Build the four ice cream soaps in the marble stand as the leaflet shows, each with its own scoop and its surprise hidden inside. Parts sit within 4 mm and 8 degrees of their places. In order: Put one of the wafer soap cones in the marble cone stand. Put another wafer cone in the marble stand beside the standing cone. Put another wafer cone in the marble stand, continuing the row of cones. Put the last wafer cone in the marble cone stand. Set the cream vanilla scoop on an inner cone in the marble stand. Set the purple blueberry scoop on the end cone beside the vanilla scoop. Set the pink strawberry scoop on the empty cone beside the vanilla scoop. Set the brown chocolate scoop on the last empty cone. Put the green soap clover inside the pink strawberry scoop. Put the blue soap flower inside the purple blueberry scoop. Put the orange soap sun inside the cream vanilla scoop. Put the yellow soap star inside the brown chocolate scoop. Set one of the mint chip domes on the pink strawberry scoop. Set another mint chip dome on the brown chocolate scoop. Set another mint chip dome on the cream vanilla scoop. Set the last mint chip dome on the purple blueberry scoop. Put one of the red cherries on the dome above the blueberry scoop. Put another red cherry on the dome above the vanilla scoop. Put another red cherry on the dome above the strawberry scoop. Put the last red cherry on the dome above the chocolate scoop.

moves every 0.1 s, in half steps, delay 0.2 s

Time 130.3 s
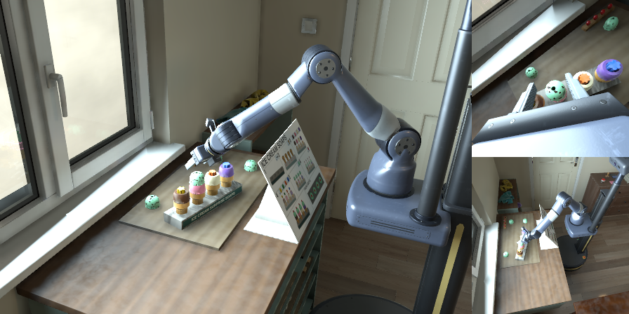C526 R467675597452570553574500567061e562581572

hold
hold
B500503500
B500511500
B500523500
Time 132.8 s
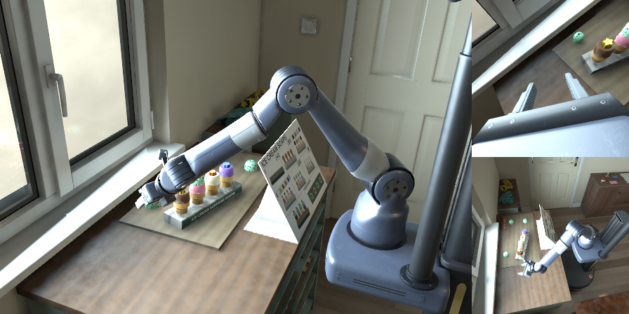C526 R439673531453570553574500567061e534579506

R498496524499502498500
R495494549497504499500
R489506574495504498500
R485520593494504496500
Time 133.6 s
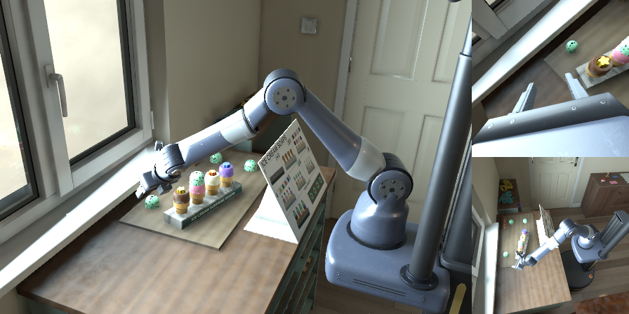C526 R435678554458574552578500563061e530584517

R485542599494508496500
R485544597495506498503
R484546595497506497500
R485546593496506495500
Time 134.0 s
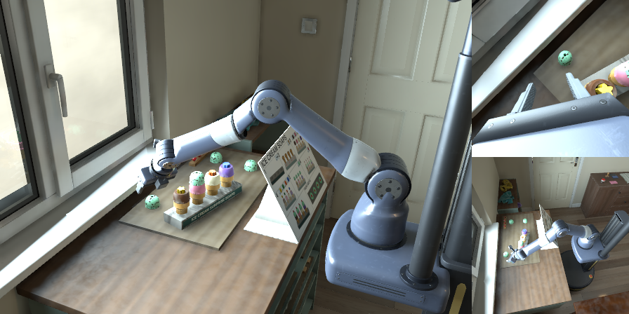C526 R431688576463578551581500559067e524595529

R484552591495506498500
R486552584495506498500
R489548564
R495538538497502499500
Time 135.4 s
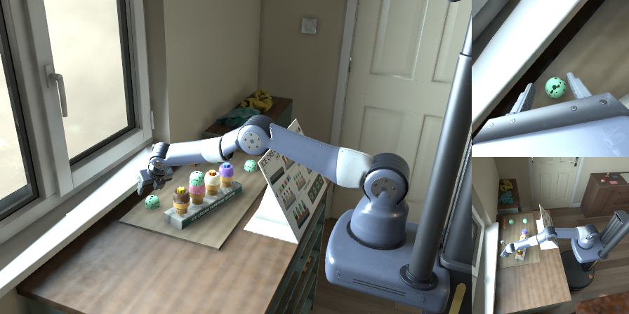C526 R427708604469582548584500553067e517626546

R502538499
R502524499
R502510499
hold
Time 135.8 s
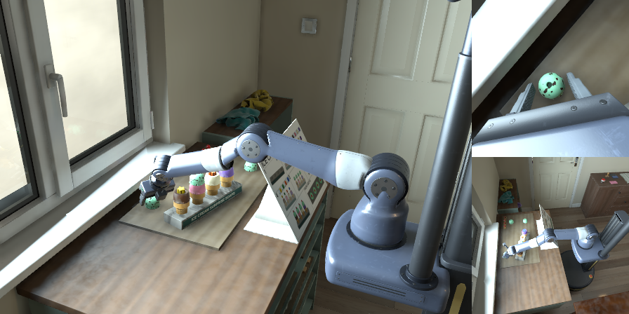C526 R427718604470582548585500553067e516632546

hold
R502498499501500502481
hold
R502498499500500500500
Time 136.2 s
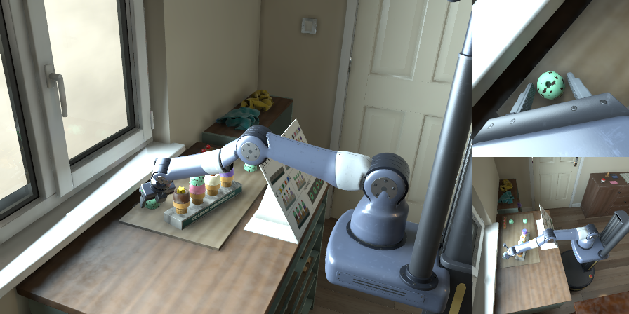C526 R427720604470582548584500553067e516634546

R503498501
hold
hold
R502470499500500500506
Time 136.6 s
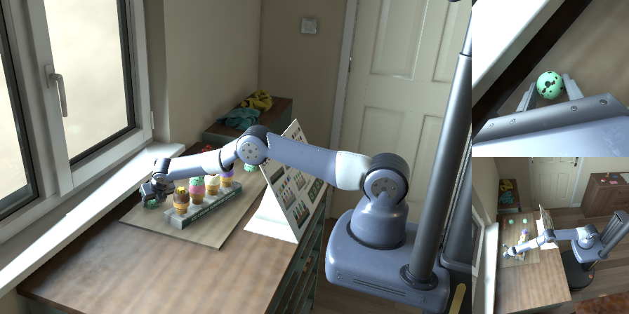C526 R427720604469582548584500554051e516633546

R506438498500498500500
R519410487500496500500
R532402477500494500500
R545402466500492500500
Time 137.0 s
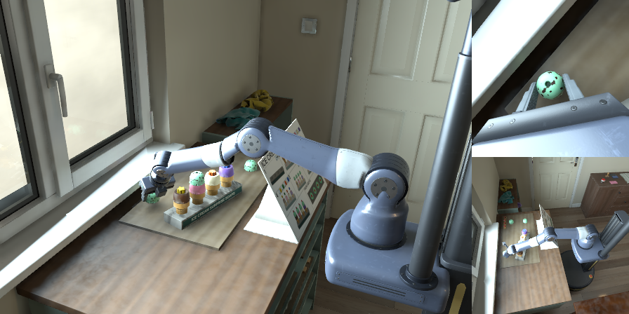C526 R428711603469582548584500554051e517628546

R557412458499490498500
R565422451499490498500
R572434446500490500500
R579452441500490500500
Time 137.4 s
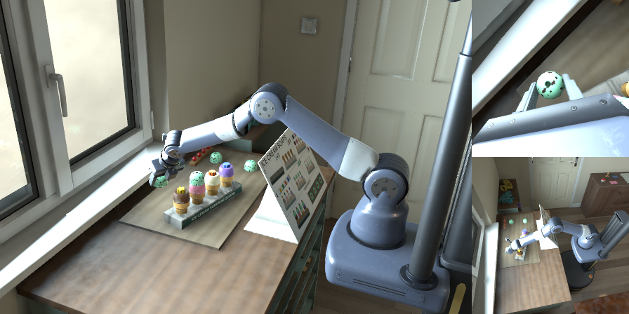C526 R438691595465582546580500560051e525600542

R577472442497490499500
R555502458497492499500
R532524477500494500500
R514522491
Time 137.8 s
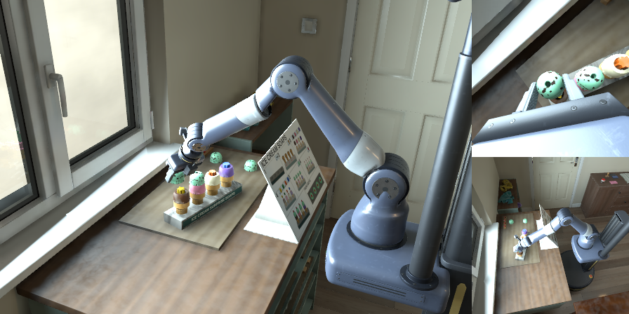C526 R453682583462582543575500566051e537580536

R505508496
hold
hold
R501502504
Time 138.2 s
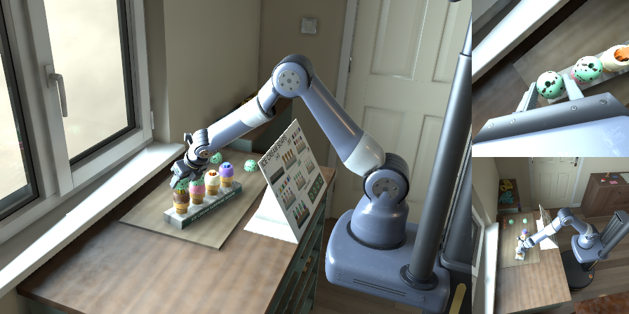C526 R456686581461582543574500567051e538579535

R502508506
R501516504
R503520501
R502518499
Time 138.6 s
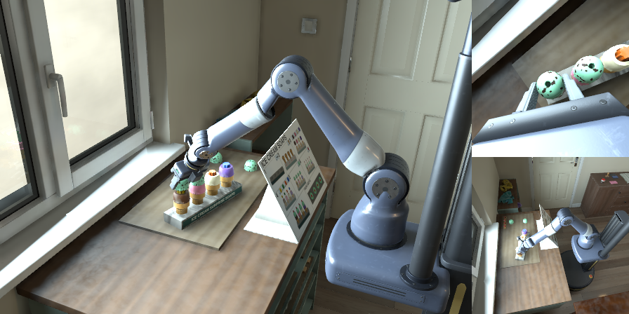C526 R456687581461582543574500567051e537580535

R502510499
hold
hold
hold
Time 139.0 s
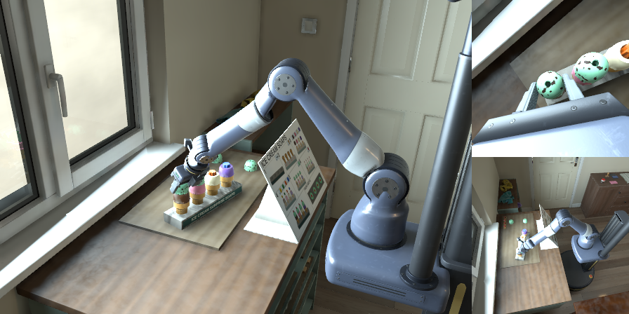C526 R455691581461582543574500567051e535582536

hold
R503500501500500500510
hold
hold
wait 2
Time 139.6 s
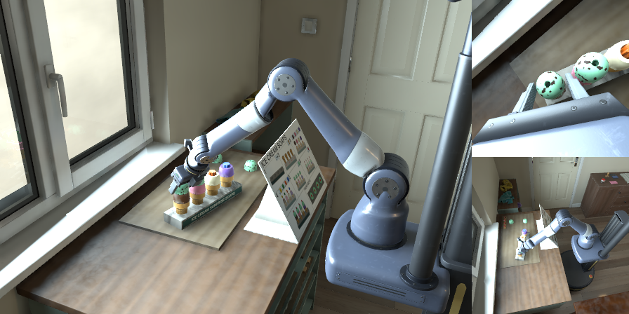C526 R456691581461582543574500567061e535582536

hold
R502478499
R502458499
R502438499
R504432500
R503440501
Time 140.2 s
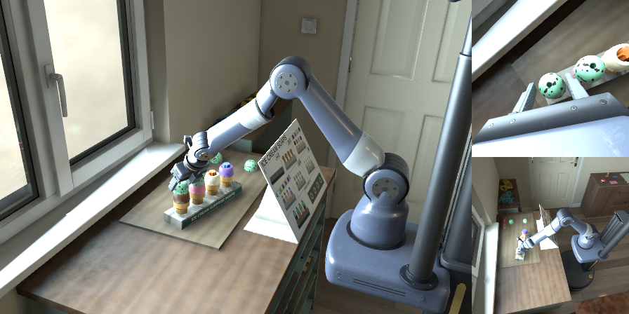C526 R455687581461582543574500567061e537580535

R503460501
R502478499
hold
hold
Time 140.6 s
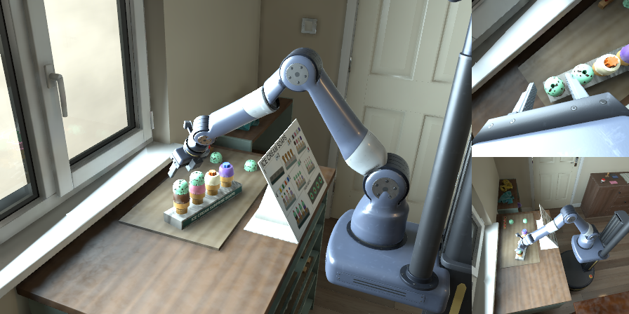C526 R456675581461582543574500567061e542574533

hold
B500498500
B500492500
B500483500
B500474500
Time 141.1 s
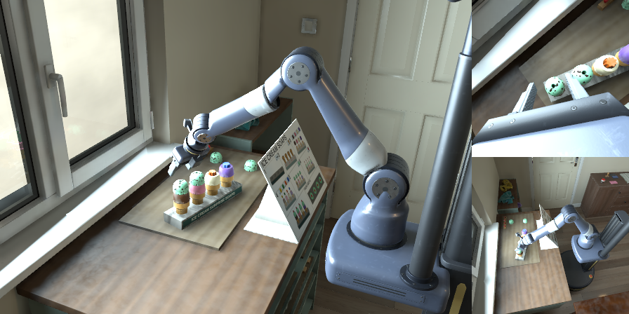C526 R456674581461582543574500567061e543574533

B500466500
B500459500
B499453500
B499446500
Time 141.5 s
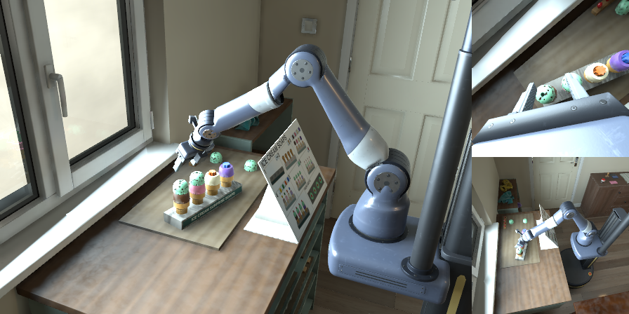C526 R460674591461582543574500567061e547574543

B500440500
B500437500
B500433500
R503498501 B499432499
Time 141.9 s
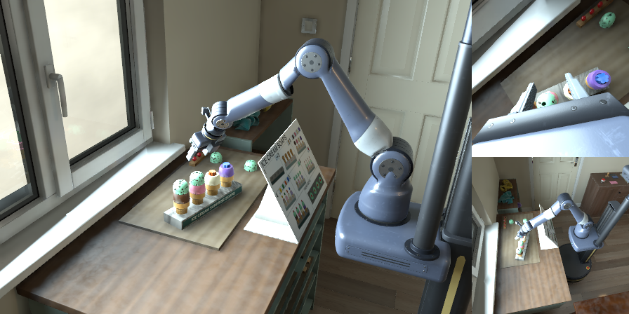C526 R469674612461582543574500567061e556574564

B499432499
B500432500
B500432500
B500434500
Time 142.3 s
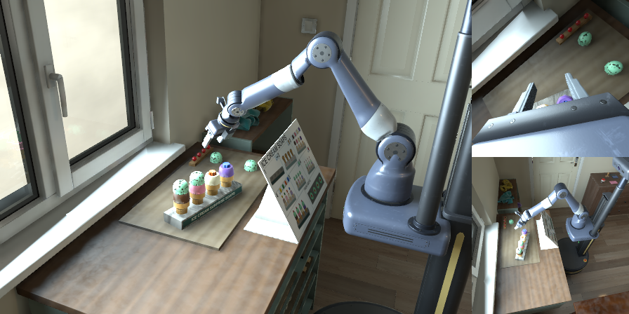C526 R481674640461582543574500567061e568574592

B499437500
B499442500
B500448500
B500455500
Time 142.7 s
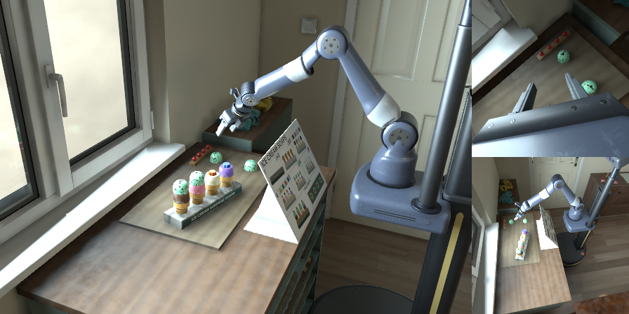C526 R492674667461582543574500567061e579574618

B500462500
B500470500
B500478500
B500486500
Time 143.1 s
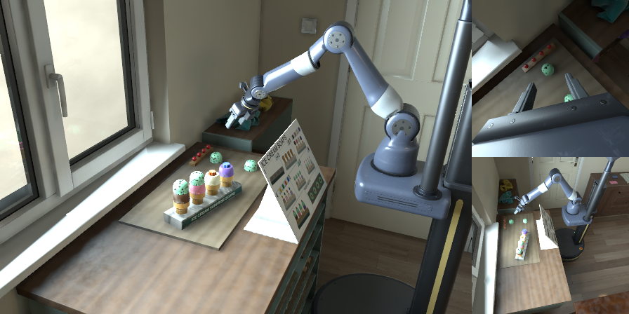C526 R501674686461582542574500567061e588574637

hold
hold
hold
hold
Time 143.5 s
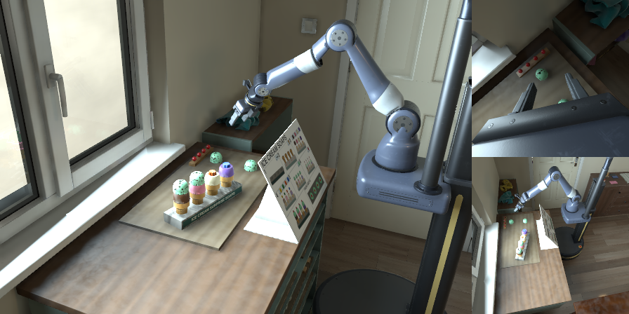C526 R503674692461582542574500567061e590574643

hold
R490500502497494497500
R476506505493488492500
R463530509489480487500
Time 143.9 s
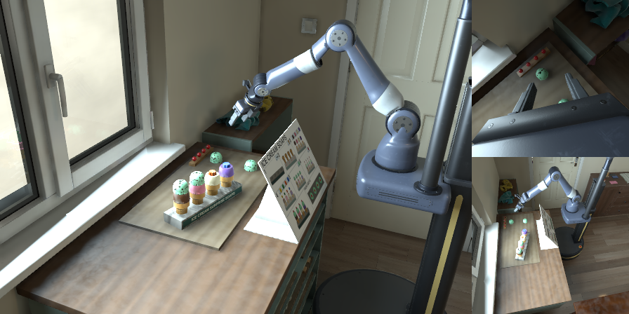C526 R503674691461582543574500567061e590574643

R450556510486474484504
R447572511485472482500
R448580511487470481504
R452586509487470481500
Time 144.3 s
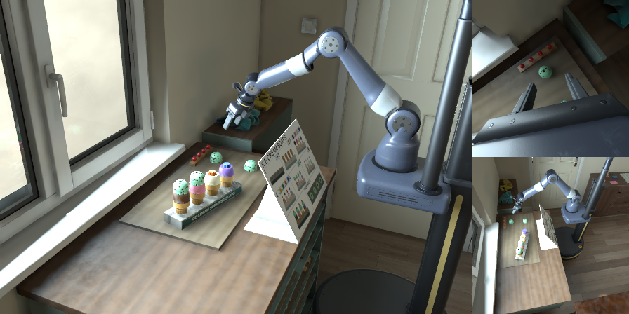C526 R495681693464588530564500577062e583583648

R457586510489472481500
R470572507493478486500
R484552504497486491500
R494524502499492496500
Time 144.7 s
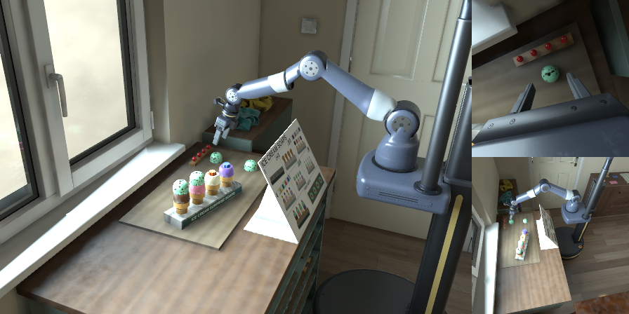C526 R485697695472595515548500588066e571607656

R498506501
hold
hold
hold
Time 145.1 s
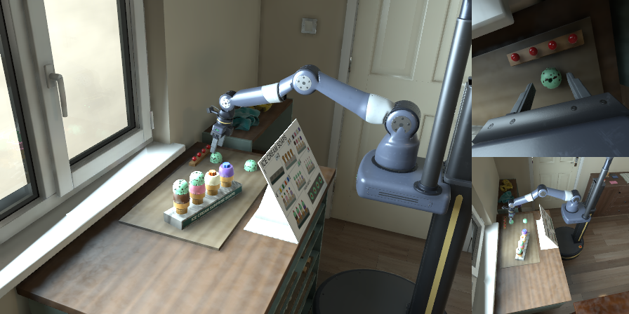C526 R482707696477597510539500592066e568617658

hold
R502516499
R499536498
R499548498
R502546499
R503536501
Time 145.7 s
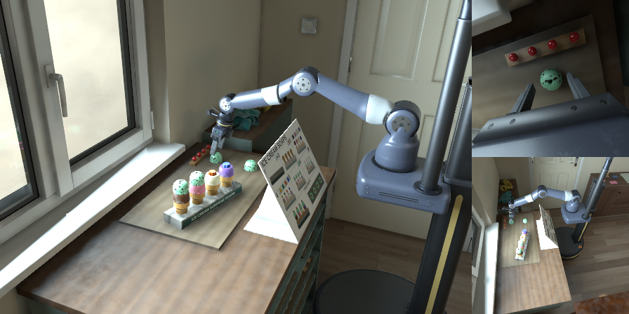C526 R482711695476597510539500592066e567620658

R503524501
R502512499
hold
hold
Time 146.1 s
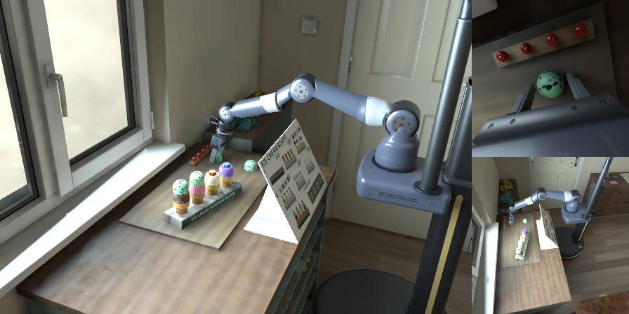C526 R482720695477597510539500592066e566626658

R503498501500500500482
hold
hold
R502498499
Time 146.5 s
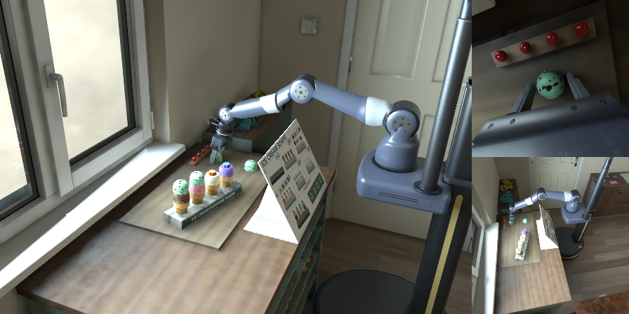C526 R482720695476597510539500592062e566626658

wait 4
R502498499
hold
hold
R501472491501500502496
R503444480501498502500
